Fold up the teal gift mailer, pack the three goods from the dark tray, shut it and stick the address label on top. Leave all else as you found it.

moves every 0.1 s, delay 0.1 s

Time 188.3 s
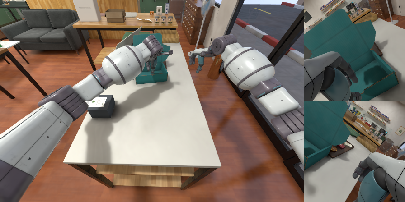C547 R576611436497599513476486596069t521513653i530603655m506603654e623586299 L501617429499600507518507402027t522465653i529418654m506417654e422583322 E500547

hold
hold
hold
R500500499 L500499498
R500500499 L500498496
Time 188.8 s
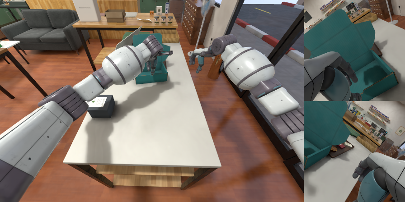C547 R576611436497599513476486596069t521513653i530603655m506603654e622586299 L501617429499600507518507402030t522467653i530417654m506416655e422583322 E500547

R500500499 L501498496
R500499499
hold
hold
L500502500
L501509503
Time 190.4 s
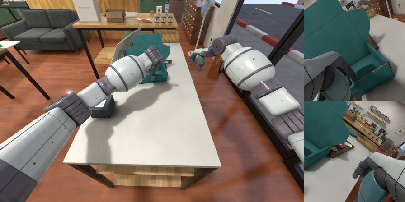C547 R576611435497599513476486596069t521513653i530603655m506603654e622586298 L501630429499600507518507402030t522467653i530417654m506416655e424589319 E500547

Lm500505500
Lt500496500i500504500m500505500
Lt500497500i500504500m500505500
Lt500497500i500504500m500505500
Lt499497500i500505500m500505500
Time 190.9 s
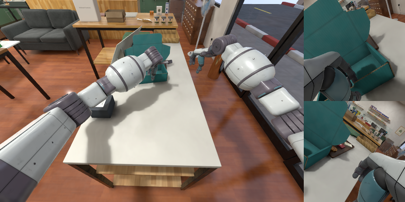C547 R576611435497599513476486596069t521513653i530603655m506603654e622586298 L502630429499600507518507402019t522462653i529422654m506423655e424589319 E500547

Lt499497500i500505500m500505500
Lt500497500i500505500m500505500
Lt500497500i500505500m500506500
Lt500496500i500505500m500506500
Li500505500m500501499
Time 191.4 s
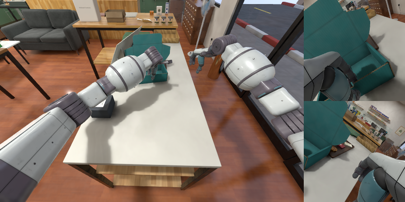C547 R576611435497599513476486596069t521513653i530603655m506603654e622586298 L502630429499600507518507402008t521458653i529429655m506430655e424589319 E500547

Lt500496500i500505500
Lt500497499i500503499m500503499
Lt501487495i500508496m500507498
Lt503477491i500514493m501510496
L500500498t503474490i499516493m501509496
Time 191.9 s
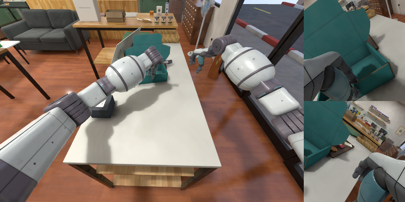C547 R576611435497599513476486596069t521513653i530603655m506603654e622586298 L501630429499600507518507402000t521454653i530435654m506435654e424589319 E500547

L499499489m501509496e491500498
L498499479i499515493
L497499471t503476490m501510495
L498501465
L497501461e478510488
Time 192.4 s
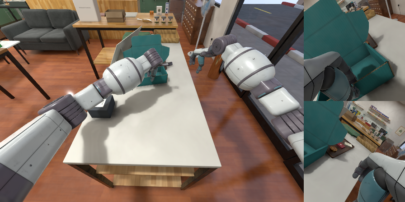C547 R576611435497599513476486596069t521513653i530603655m506603654e622586298 L501629421499600507518507402000t521453652i529435654m506435654e418591317 E500547

L497501456e476509487
L496500453499502500500e474510485
L495500450499503500500e474510483
L493501448499504500500e473510481
L493500447499504500500e473508481
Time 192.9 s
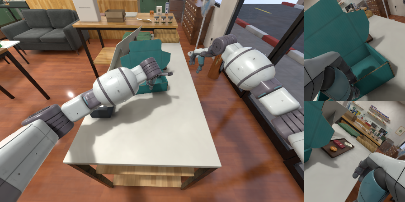C547 R576611435497599513476486596069t521513653i530603655m506603654e622586298 L499629401499600508516508402000t522452652i529435654m507435654e405596309 E500547

L493501446498504500500e474508481
L494500446498504500500e476507482
L494501448499504500500e478506482
L494501449499504500500e479506482
L494501451499504500500e481505483
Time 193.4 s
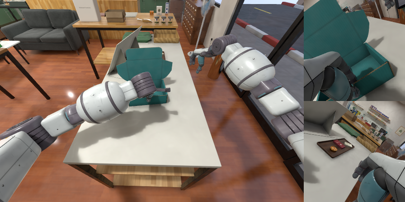C547 R576611435497599513476486596069t521513653i530603655m506603654e622586298 L496629373500600508509508401000t522452652i529435654m507435654e392601299 E500547

L494501453498503500500e484504485
L495501458499503501500e486503486
L496501463499503501500e488503488
L497501468e491503490
L498501474e494504493
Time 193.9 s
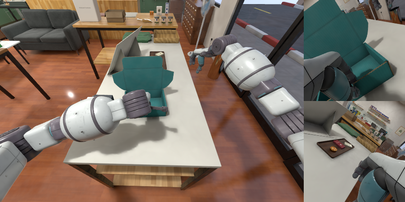C547 R576611435497599513476486596069t521513653i530603655m506603654e622586298 L492630348500600508502508400000t522452652i529435654m507435654e383603291 E500547

L499501484
L500502494
L500502500499500500500
hold
hold
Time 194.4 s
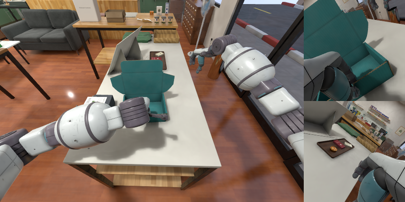C547 R576611435497599513476486596069t521513653i530603655m506603654e622586298 L492629341500600508501508400000t522452652i529435654m507435654e382604289 E500547

Lt501488496i500508497m500505497
Lt499500500i500501500m500501500
Lt500501500i500499500m500499500
hold
Lt500500499i500499500m500499500
L500501500t500501500i500499500m500499500
Lt500504500i500494500m500494500
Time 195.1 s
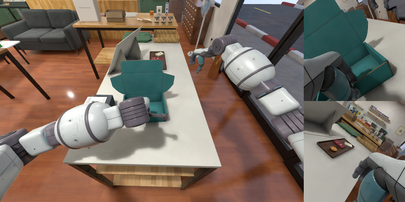C547 R576611435497599513476486596069t521513653i530603655m506603654e622586298 L492630341500600507501507400001t521455652i529433654m507433654e382604289 E500547

Lt500510500i500487500m500487499
Lt500509500i500489500m499489500
Lt500505501
Lt500500501
Li501500501
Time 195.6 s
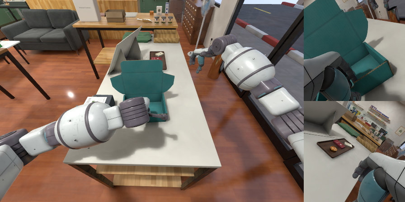C547 R576611435497599513476486596069t521513653i530603655m506603654e622586298 L492630341500600507502507400023t521464653i529421654m506421654e382604289 E500547

R495502503t500497500i500502500m500503500 L500491500t500501500i501498500m500498500
R487504508499501500500 L500475500
R479507512i500502500m500502500 L497465499500502500500t500503500i500497500m500497500
R477507514499501499500t500497500i500503500m500503500 L493466498501506500500e490481507
R477508514498500499500i500503500 L487471497503511501500t500502500m500498500e477476498
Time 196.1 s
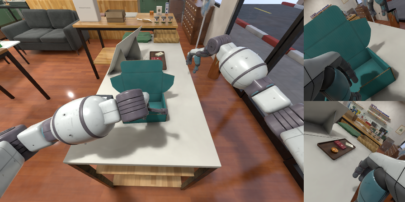C547 R570613439497599512476487596074t521511653i530605655m505605654e618586301 L491620340500600507499507400027t521465653i530418654m506419654e382601291 E500547

R477507513t500496500i500504500m500504500 L481475497504515502500i500499500
R478506513499501500500t500498500m500502500 L477477496505518502500t500502500i500499500m500499500
R478508513499501500500t500496500i500504500m500504500 L475480495505519501500t500501500m500499500
R478507514499501499500i500502500m500502500e479494514 L474481498505520501500t500501500i500499500m500499500
R477508514499500499500t500495500i500505500m500505500 L472485501505520501500t500501500m500499500
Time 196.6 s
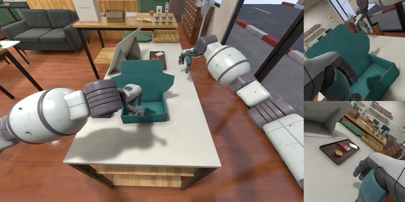C547 R559617446497600509477491597084t521506653i530610655m505611654e607585309 L481607339500599516471515406030t521467653i530417655m506417654e365588285 E500547

R478506514499500499500t500498500i500502500m500502500 L470487503505520501500i500499500m500499500
R478508513498501499500t500495500i500505500m500505500 L470489503504520501500t500501500i500499500m500499500
R478506513t500497500i500502500m500502500 L470489504504520501500t500502500i500499500m500499500
R477508513499501500500t500495500i500505500m500505500 L470489504505520501500i500499500m500499500
R478509512499500500500t500498500i500502500m500502500 L469489505505520500500i500499500m500499500
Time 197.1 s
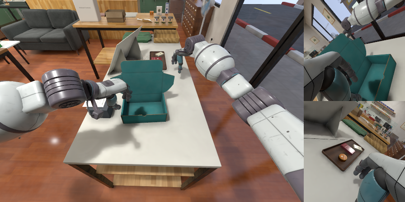C547 R549620452498600506478494597095t521501653i530615655m505615654e594582317 L468601340503597523442520421033t521469653i530415655m506415654e345572265 E500547

R477507512499500499500t500496500i500505500m500505500 L469489505505520500500i500499500m500499500
R477508511499501499500i500502500m501503500 L469489505504519501500t500501500i500499500m500499500
R476508510499501499500t500495500i500504500m501505500 L470489507504519501500i500499500m500499500
R477508510499501499500t500498500m500502500 L471490510505520501500t500501500i500499500m500499500
R476508510499500499500t501496500i500504500m500504500 L472490514505520501500i500499500m500499500
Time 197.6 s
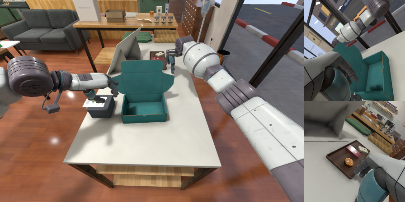C547 R536625459499600503479497598108t521494653i530622655m506622654e579578323 L451594344511595530416525451036t521470653i530414655m506414654e334557248 E500547

R481507508499500500500 L473490516505519501500t501502500i500499500m500499500
R490503504 L473490517504519501500i500499500m500499500
L475491515504518501500i500499500m500499500
L479492513504517501500m500499500e502501507
R501500500 L485494510503512501500
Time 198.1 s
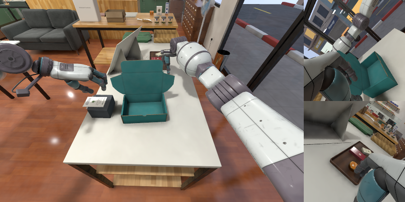C547 R529627461499600502479498598114t522491653i530625655m506625654e569575326 L438589352520592534405527484039t522472653i530412655m506412654e333553244 E500547

hold
L498500502
hold
hold
R499507501500499500500
R499513502500498500500
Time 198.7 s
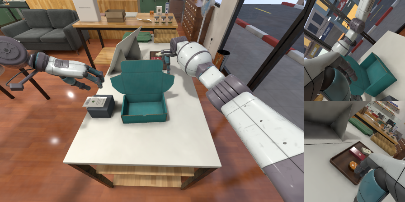C547 R530627461499600502479498598114t522491653i530625655m506625654e569575326 L435588354522591534404526492040t522472653i530412655m506412654e333553246 E500547

R498517502500498500500
R499516502500498500500
R499515501
R500512499
R500508499
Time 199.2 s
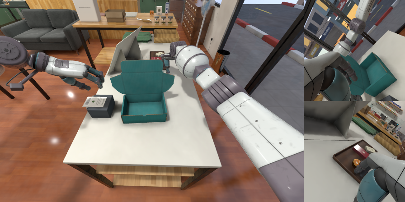C547 R529634462499600501476498597114t522491653i530625655m506625654e565576326 L435588354522591534404526492040t522472653i530412655m506412654e333553246 E500547

hold
hold
hold
R505501493500497500500
R511501484501493500500t500501500m500499500e533516489
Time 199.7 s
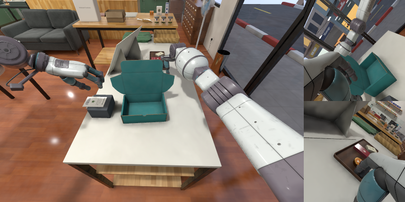C547 R529636462499600502475498597114t522491653i530625655m506625654e565577326 L435588354522591534404526492040t522472653i530412655m506412654e333553246 E500547

R518501478500492500500t500503501e542518485
R522500474499492500500t500507501i499496501m500497500
R523501473499493501500t500510502i499493502m500496501
R523500474499493501500t500511502i500491502
R522501474499493501500t500511502i500491502m500496501
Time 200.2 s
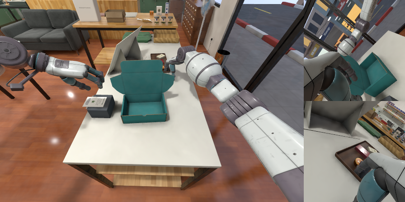C547 R538637450499600503463497593102t522499655i529623656m506621655e584586318 L435588354522591534404526492040t522472653i530412655m506412654e333553246 E500547

R522501474499492500500t500504501i500496501m500499500
R523501474499492500500t500508501i500494501m500498500
R523501474499493500500t500504500i500496501
R522501471498494501500t500512500i500491501m500496500
R520500467498494501500
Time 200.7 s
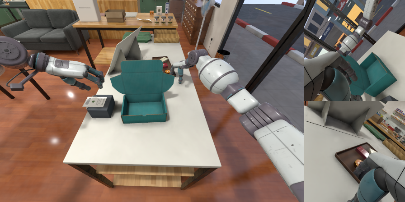C547 R549636436499600504451496587086t522511657i530616657m506618655e602593308 L435588354522591534404526492040t522472653i530412655m506412654e333553246 E500547

R520501464499494500500t500508500i500492501m500497500
R520501463499494500500t500502501i500497501m500499500e535504474
R520501463499494500500t500502501i500496501
R519501463498494500500t500499500i500498500
R518501462498494501500t500502500i500497500
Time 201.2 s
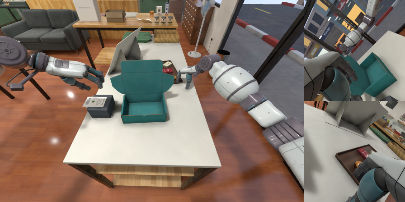C547 R559636418499600504442496582072t522520657i529610658m506615655e619596294 L435588354522591534404526492040t522472653i530412655m506412654e333553246 E500547

R518501463499494501500t500499500i500499500
R516501462499495500500t500501500i500498500
R513501461498496500500t500499500i500499500
R509501460499497500500t500501500i500498500
R506501459499498500500t500499500i500499500e526494471
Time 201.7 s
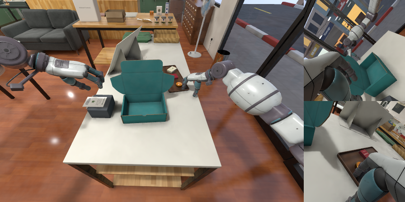C547 R567636398499600503436497577072t522520657i529609658m506615655e634597279 L435588354522591534404526492040t522472653i530412655m506412654e333553246 E500547

R504500459499498500500t500501500i500498501
R504500459t500499500i500499500
R504501459498498501500t500501500i500497500
R504501459t500499500i500498500
R502501462t500500499i500501500
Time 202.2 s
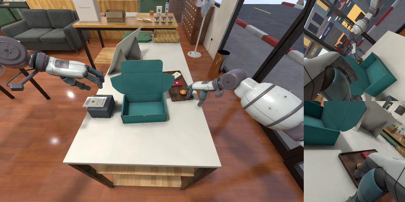C547 R569636377498600503434497575069t522520657i529605659m506615655e647594263 L435588354522591534404526492040t522472653i530412655m506412654e333553246 E500547

R500501464499499500500t500499500i500504499
R499501467t500501500i500502499
R499501468t500499500i501502499
R499501468t500501500i501502499
R499501467t500499500i501504499
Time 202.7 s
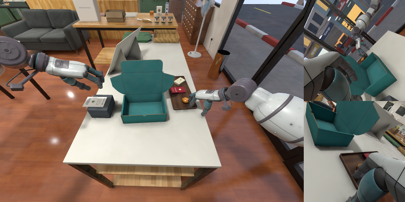C547 R569636361498600503433497574069t522520657i529604659m506615655e655589250 L435588354522591534404526492040t522472653i530412655m506412654e333553246 E500547

R499501467t500501500
R499501469t500499500
R499500476t500501500i500504499
R500500484t500503500i500502499m500499500
R500501493t500506498i500499498m500496499
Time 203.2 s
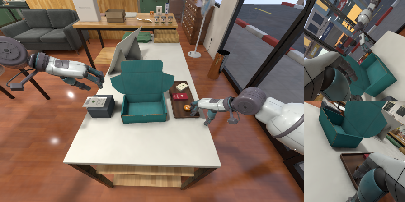C547 R568636344498600502433497574069t522520657i529603659m506615655e662582239 L435588354522591534404526492040t522472653i530412655m506412654e333553246 E500547

R500501498t500506498
Rt500505498i500498498m500496500
Rt499490498i501498496m500489500
R500499500
R500489501i501498497
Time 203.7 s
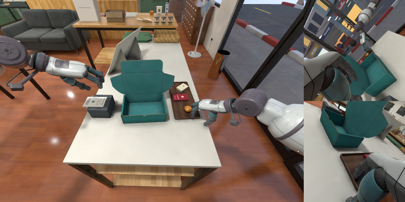C547 R568637343498600502433497574061t522522654i529601655m506605655e663580238 L435588354522591534404526492040t522472653i530412655m506412654e333553246 E500547

R498478503i501500498
R492472511502497498500i501500500e496499516
R484473520503494496500t500498500i500502501m500501500
R475478531505491493500
R470484537506489492500
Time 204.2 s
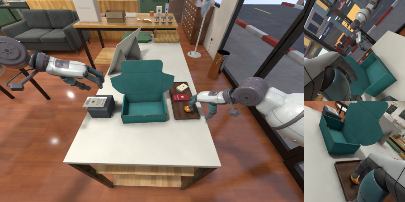C547 R564625349502600505429498570066t521515654i530601654m506601654e661581245 L435588354522591534404526492040t522472653i530412655m506412654e333553246 E500547

R473489533505490493500
R481493524504493495500
R491497512 L500499499
hold
hold
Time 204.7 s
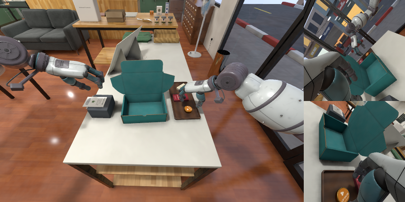C547 R554621362510599512420500561067t521514654i530602654m506602654e649590262 L435588354522591534404526492040t522472653i530412655m506412654e333553246 E500547

R500500500
R500503500
R501517500
R503531499
R503531499
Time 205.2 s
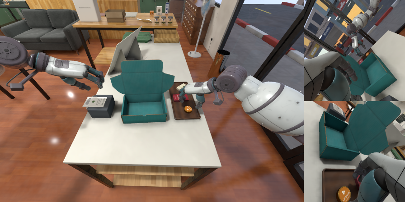C547 R555626362509599512421500561067t521514654i530602654m506602654e649591262 L435588354522591534404526492040t522472653i530412655m506412654e333553246 E500547

R502521499
R500516500
R499515500
R499510500
hold
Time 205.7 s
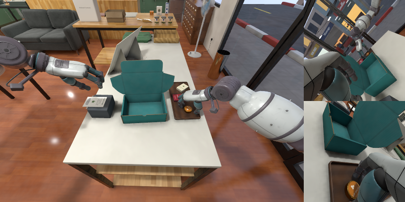C547 R555636361509599512420500561067t521514654i530602654m506602654e649594259 L435588354522591534404526492040t522472653i530412655m506412654e333553246 E500547

R501501500i500501500
Rt500502500i500498500m500498500
Rt500505500i500494500m500495500
Rt500509500i500491500m500492500
Rt500511500i500488500m500490500
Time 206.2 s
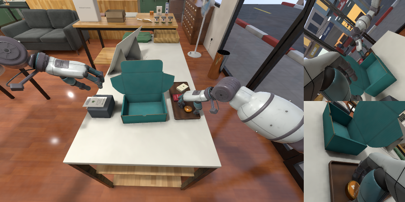C547 R555636362509599513420499561061t521517654i530599654m506598654e649595258 L435588354522591534404526492040t522472653i530412655m506412654e333553246 E500547

Rt500501500i500499500m500499500
Rt501510498i500493499m500497499
Rt502520496i500487498m500493499
Rt502528493i500481496m500489497
Rt502521495m500492498
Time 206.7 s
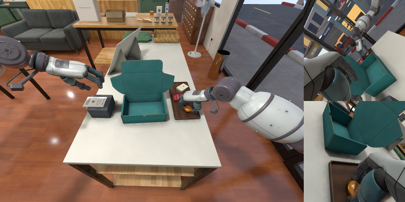C547 R555636362509599513421499561040t522530652i530591654m506589654e649595258 L435588354522591534404526492040t522472653i530412655m506412654e333553246 E500547

Ri499483497m500492498
Rt502521495i499482497
Rt502524494
Ri500482496
hold
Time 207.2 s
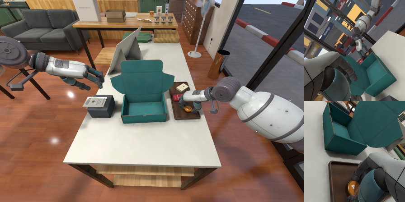C547 R555636362509599513421499561039t521530653i530590654m506588654e649595258 L435588354522591534404526492040t522472653i530412655m506412654e333553246 E500547

hold
R500493500
R500482500
R498468500500499500500
R492462497500497500500
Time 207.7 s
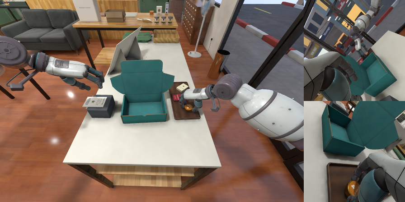C547 R555633361509599513421500561039t521530653i531589654m506588654e649594259 L435588354522591534404526492040t522472653i530412655m506412654e333553246 E500547

R476467491500492500500
R459477486500486500500e487500524
R450484483499483500500t504524493m500492498
R450484484499483500500
R450485484499483500500
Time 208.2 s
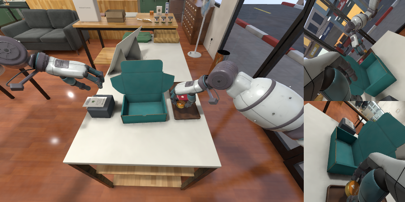C547 R538618355507599514410500543038t521530653i531589655m506588654e645592269 L435588354522591534404526492040t522472653i530412655m506412654e333553246 E500547

R449487485500483500500
R447493489500483500500
R446498495500483500500
R445501497499484500500
R445501498500485501500
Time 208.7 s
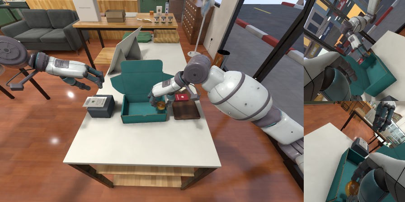C547 R511613350503599516401501514038t522530652i531590655m506588654e628597286 L435588354522592534404526492040t522472653i530412655m506412654e333553246 E500547

R445501497500487501500
R447505496500489501500
R459517498500493500500
R472533498
R486543499
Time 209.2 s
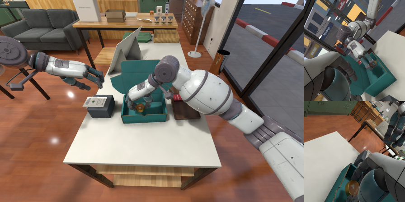C547 R485618349500599515400501495038t522530652i531590655m506588654e607601299 L435588354522591534404526492040t522472653i530412655m506412654e333553246 E500547

R495543499
R499531499
R500518500e504505493
R500511500
R501509500t502518496i499486497m501495499
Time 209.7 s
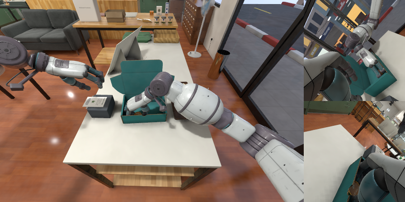C547 R482634349500599515400500495038t522530652i531590655m506588654e604609295 L435588354522591534404526492040t522472653i530412655m506412654e333553246 E500547

R500506500t500506499i500495499m500498500
R500502500t500499500i500501500m499500500
Rm500501500
Ri500501500
Rt500500499i500501500m500501500
Rt500498500i500503500m500503500
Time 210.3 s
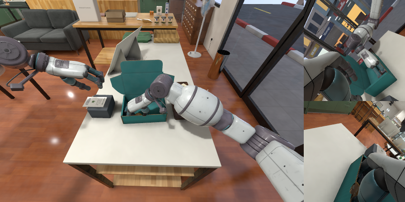C547 R482637349499599515400500495042t522528653i531591655m506589654e605609294 L435588354522591534404526492040t522472653i530412655m506412654e333553246 E500547

Rt500497500i500504500m500505499
Ri500504500m500503499
Ri500503500m500501500
R500498500i500502500
R500489500
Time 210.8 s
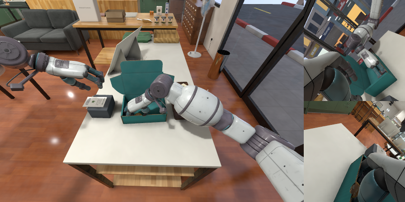C547 R482637349499599515400500495049t521525653i531595655m505593653e605609294 L435588354522591534404526492040t522472653i530412655m506412654e333553246 E500547

R500481500
R500485500t500499500i500499500
R500495500t500498500i500497500
hold
Ri499498500m500501500
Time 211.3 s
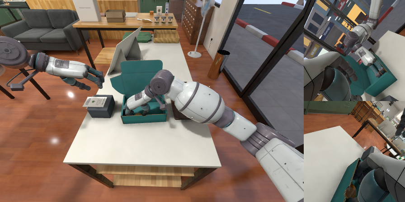C547 R482631349499599516400500495050t521524653i531595655m505593654e605607296 L435588354522591534404526492040t522472653i530412655m506412654e333553246 E500547

R501496500
R502477499
R504458499500501500500t500499500i500501500
R510455500500504500500
R517465502500509500500t500498500i500502500m500502500
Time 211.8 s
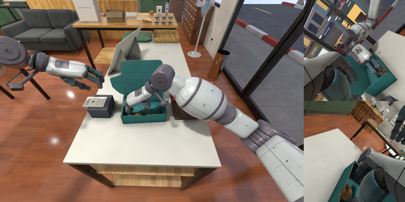C547 R483622349499599516400500496051t521523653i530594655m505594654e605604298 L435588354522591534404526492040t522472653i530412655m506412654e333553246 E500547

R525477505500514500500t500498501
R531486508500518500500t500498501i500502500
R534493507499520500500t500498500m500501500
R535496506499520500500t500498500m500501500
R536499505500520500500i500502500m500502500
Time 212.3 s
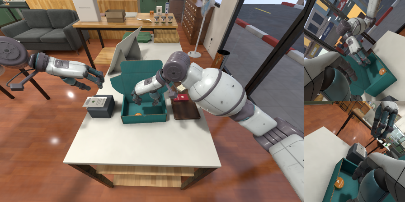C547 R496611351503599515402500521056t521520653i530596655m505596654e615599295 L435588354522591534404526492040t522472653i530412655m506412654e333553246 E500547

R536500505501520499500
R536501505500520499500t500498500i500502500m500502500
R536500505500520500500
R536500505500520500500t500497500i500502500m500502500
R536501505500520499500t500499500
